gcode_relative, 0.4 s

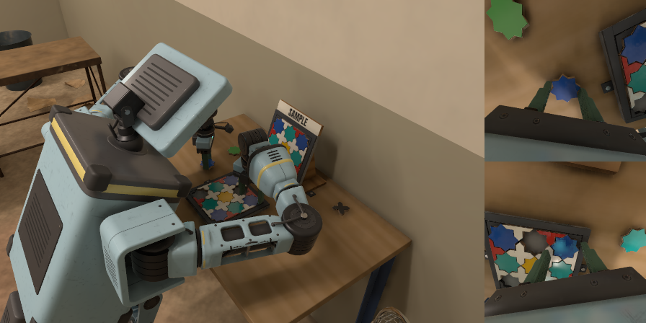R 466 -63 45, 0 1 -100, 37 -93 -1, 60. L 449 192 30, 0 0 -100, -63 -77 0, 52. Base. Camera -75 -806 878, 45 66 -60, 83 -56 0

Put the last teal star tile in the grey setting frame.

T1 G91 G1 X13.4 Y-59.8 Z7.2 A-0.4 B-0.1 C-3.7 S66.5
T2 G91 G1 X-29.8 Y-38.1 Z21.5 A0.2 B-0.1 C5.3 S46.8
